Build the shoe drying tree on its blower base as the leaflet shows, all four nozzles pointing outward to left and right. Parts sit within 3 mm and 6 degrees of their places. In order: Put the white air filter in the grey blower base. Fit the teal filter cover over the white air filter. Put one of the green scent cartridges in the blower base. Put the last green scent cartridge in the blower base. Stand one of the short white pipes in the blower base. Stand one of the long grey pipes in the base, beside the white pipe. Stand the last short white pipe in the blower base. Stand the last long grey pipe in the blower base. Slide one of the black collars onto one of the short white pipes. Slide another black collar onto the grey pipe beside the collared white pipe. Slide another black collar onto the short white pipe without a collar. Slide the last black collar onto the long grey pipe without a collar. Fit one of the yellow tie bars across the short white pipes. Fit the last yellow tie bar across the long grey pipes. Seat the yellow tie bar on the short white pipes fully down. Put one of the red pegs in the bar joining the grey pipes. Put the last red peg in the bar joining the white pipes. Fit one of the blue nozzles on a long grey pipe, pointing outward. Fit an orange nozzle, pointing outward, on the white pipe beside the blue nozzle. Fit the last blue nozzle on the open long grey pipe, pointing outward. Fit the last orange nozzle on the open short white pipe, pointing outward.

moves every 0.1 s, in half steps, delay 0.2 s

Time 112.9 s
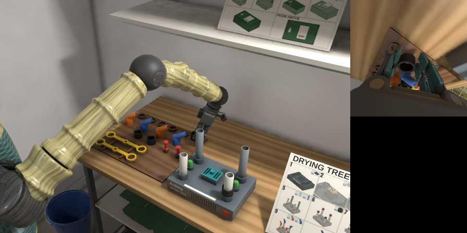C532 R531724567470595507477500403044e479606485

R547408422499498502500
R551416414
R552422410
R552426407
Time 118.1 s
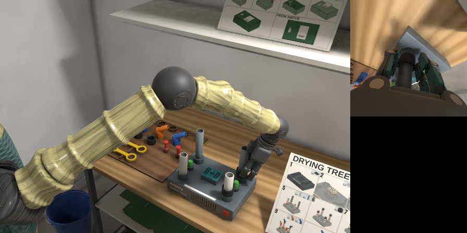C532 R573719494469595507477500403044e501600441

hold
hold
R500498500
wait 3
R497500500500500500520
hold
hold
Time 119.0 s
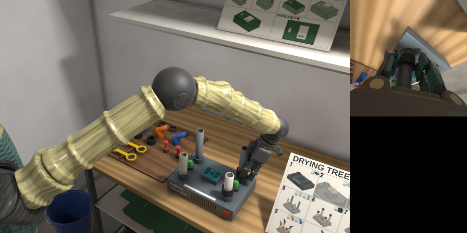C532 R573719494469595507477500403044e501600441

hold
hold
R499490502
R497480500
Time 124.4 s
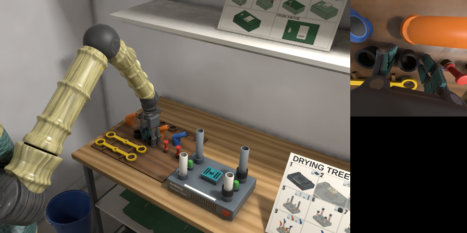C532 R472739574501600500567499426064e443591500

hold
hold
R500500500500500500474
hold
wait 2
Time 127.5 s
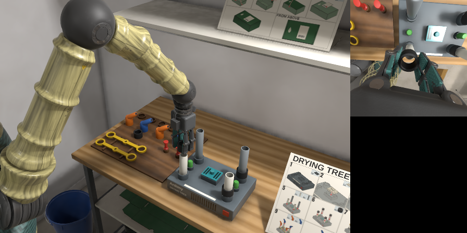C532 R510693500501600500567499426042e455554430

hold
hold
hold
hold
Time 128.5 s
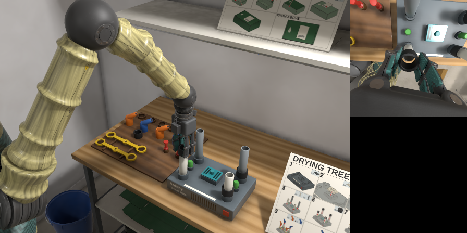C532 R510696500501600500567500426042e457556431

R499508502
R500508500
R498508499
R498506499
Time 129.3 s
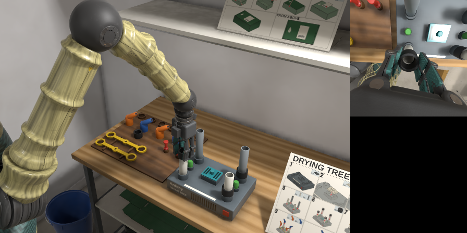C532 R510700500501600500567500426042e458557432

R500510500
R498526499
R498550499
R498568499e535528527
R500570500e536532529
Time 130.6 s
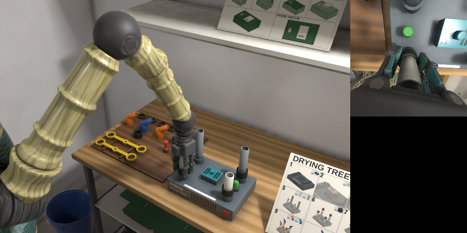C532 R510720500500600500567500426042e468566443

R498502499500500500522
hold
hold
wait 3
R500496500
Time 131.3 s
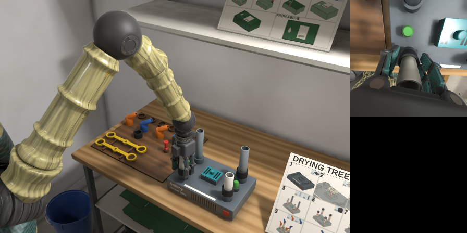C532 R510721499500600500567500426064e468566443

R499488502
R499476502
R500456500
R500436500
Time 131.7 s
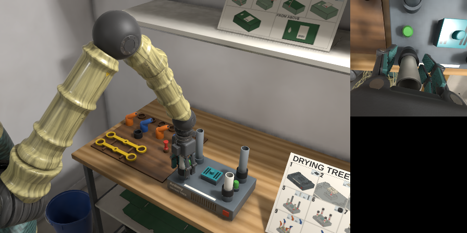C532 R510718500500600500567500426064e467564441

R498424499
R499422502
R496434507499494502500
R491450513499488502500
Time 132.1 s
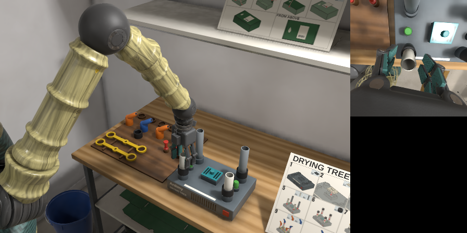C532 R510703500501600500567500426064e460558434

R479464527497476503500
R469470542497460503500
R459480557495446503500
R451490566493438505500
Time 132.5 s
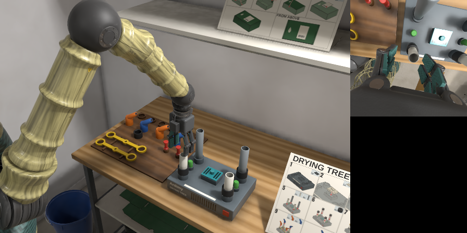C532 R506694505499600498580500440064e458556430

R447498573492432503500e523522531
R446502575492430503500
R444506576493428502500
R444510576493428499500
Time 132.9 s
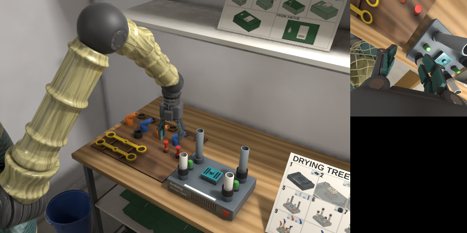C532 R495693520499600491599499485064e462560437

R444512576493428499500
R446514575493430499500
R446518575494430498500
R446520575495430496500
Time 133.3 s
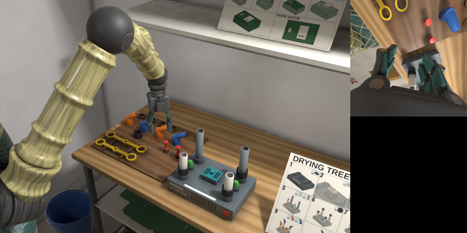C532 R482696539507599486589500545064e463565451

R446522575494428495500e494528561
R446524575495430493500
R447528576497430495500
R446530575498430493500
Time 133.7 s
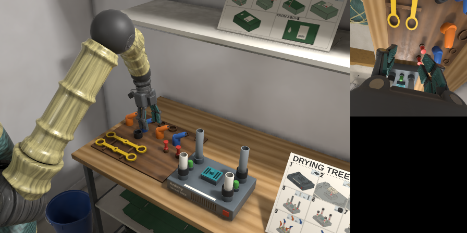C532 R471700553517598487559500581064e460571465

R444534576499428492500
R447536576499430492500e487530555
R449542575501430493500
R452550570502434494500
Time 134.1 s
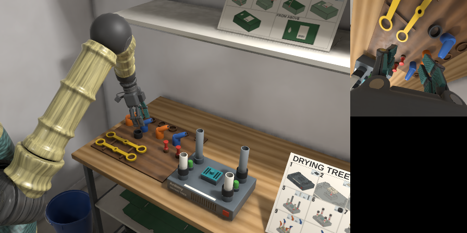C532 R459707570528596497509501600064e456578478

R457554558502446494500
R466554545504458495500
R481554525504474498500
R494550510503488500500e497526524
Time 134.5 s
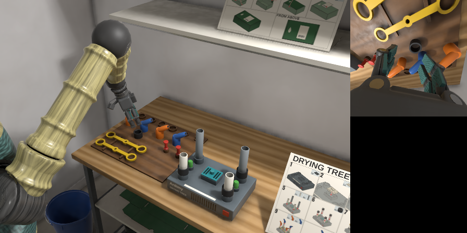C532 R450718583531595509468501595064e454585489

R500538503e501520517
R500524500e499512510
Re499504504
R500504497
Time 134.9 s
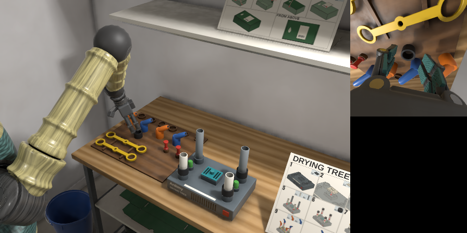C532 R449727585530595512463500593064e453590494

hold
hold
hold
R502508501501500498500
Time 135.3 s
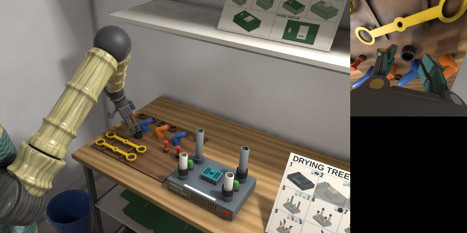C532 R449728585530595512463500593064e453590494

R502520501
R500536500
R500546500501502498500
R500538500e494520522
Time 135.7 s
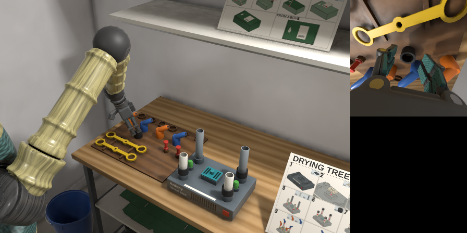C532 R450732585531594512463500593064e452592496

R500522500
R500510500
hold
hold
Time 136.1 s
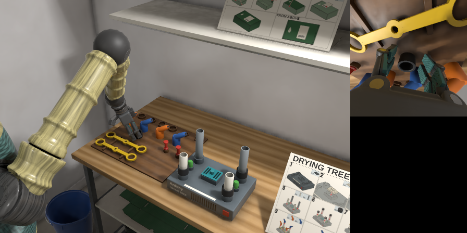C532 R450738585531594513464500593064e451595499

hold
hold
R500500500498500499473
hold
hold
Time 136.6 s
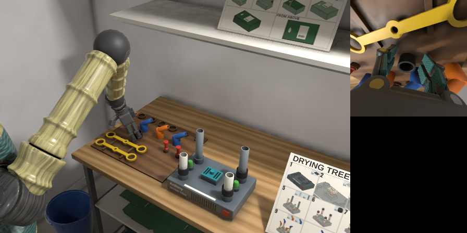C532 R450738585531594513464500593064e451595499

hold
R500498500
R500488500500498500493
R501474498
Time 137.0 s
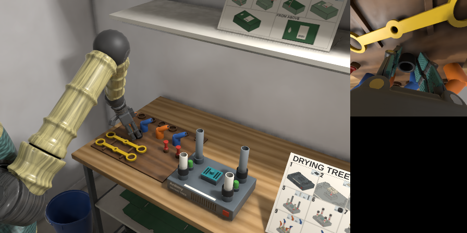C532 R450738585532594512464500593043e451595499

R505452494
R513432488
R532414472500496500500e533454431
R548406457500492500500e549450410
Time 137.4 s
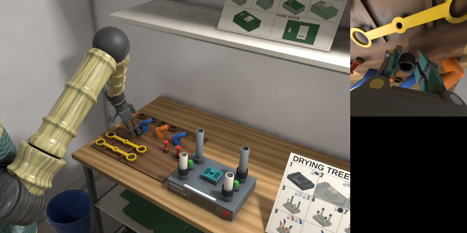C532 R452726583532594513462500593043e452589494

R565406443499492502500
R578410435499490502500
R583420429500490500500
R585428426500488500500e560472382
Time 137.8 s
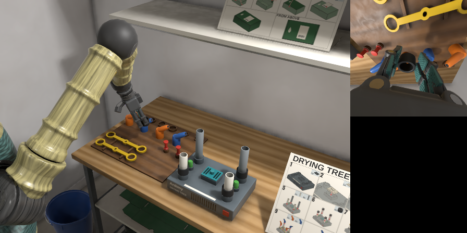C532 R464708572530594515457500590043e464578472

R588432423498488499500e562484379
R591438423498488499500
R592442421498488499500
R592446421500488500500e552506379
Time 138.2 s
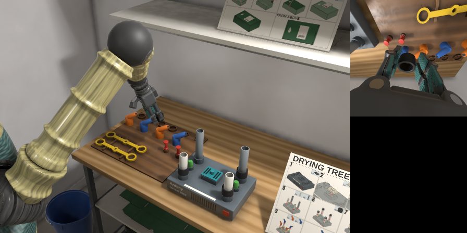C532 R484693556529594518448500586043e477574445

R594450420498488499500e552516376
R596454419498488499500
R591462423498488499500
R584470427498490499500
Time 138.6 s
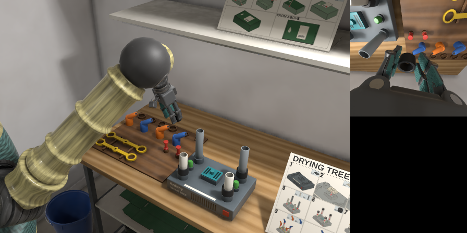C532 R504682538527594520440500580043e488577418

R572482438498492499500e530534417
R560494449498492499500
R542508467
R524518481500498500500
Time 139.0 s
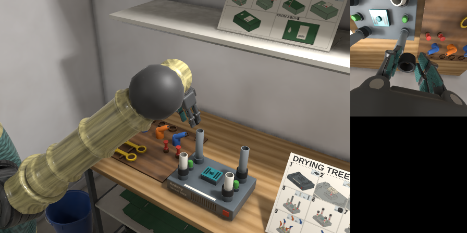C532 R520678524526594522435500576043e494584399

R508520494
R500518497
R498512499
R499504502
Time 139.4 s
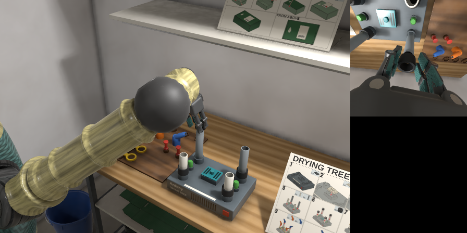C532 R523682521525594522434500575043e496586397

hold
hold
hold
R497502500
R497506500
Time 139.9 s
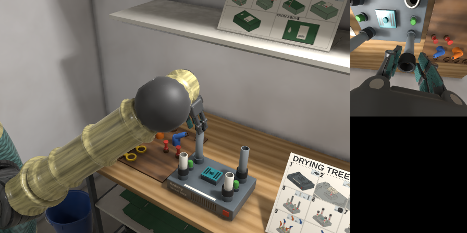C532 R523683521525594522434500575043e496586397

R496508502498500499500
R497508500
R499508502
R500508500
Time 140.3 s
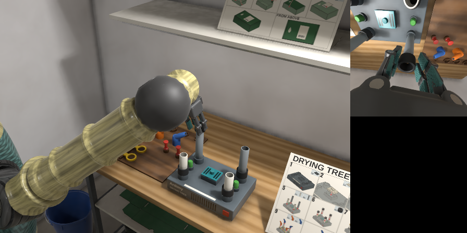C532 R523685521526594522434501575043e496586398

R500508500
R498510499
R497506500
R499502502
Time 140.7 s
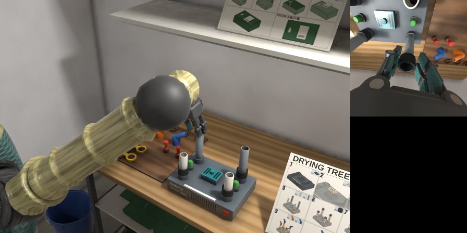C532 R523687521526594522434501575043e496586399

hold
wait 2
R498506499
R498518499
R499536502e513516509
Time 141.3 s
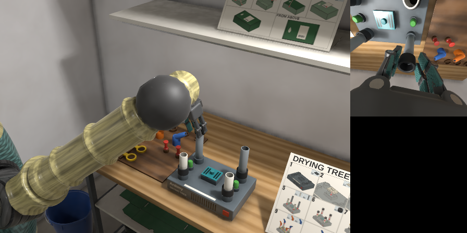C532 R523687521526594522434501575043e496587399

R499552502e517520514
R498568499
R498574499
R498574499
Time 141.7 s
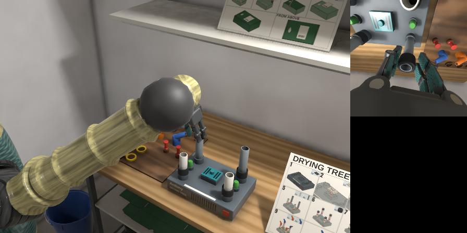C532 R523697521526594521434501575043e499590402

R498572499e516522527
R498562499
R498550499
R498532499
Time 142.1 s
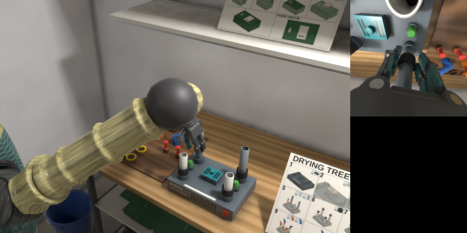C532 R523713521526594521434501575043e502594409

R497516500
R498508499
hold
R498502499499500502500
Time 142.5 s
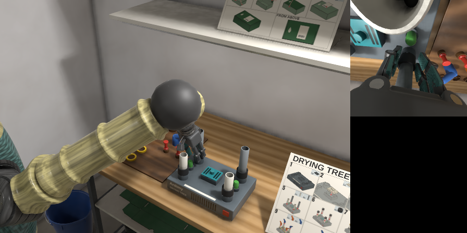C532 R523719521526594522434501575043e503595411

hold
hold
R500500500500500500500
hold
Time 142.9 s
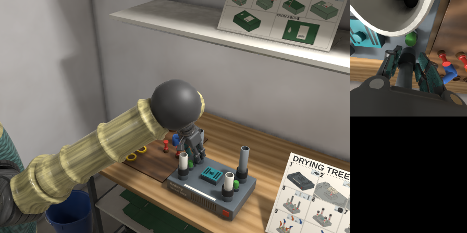C532 R523719521526594522434501575043e503595411

hold
hold
R497500500500500500517
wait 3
R500498500
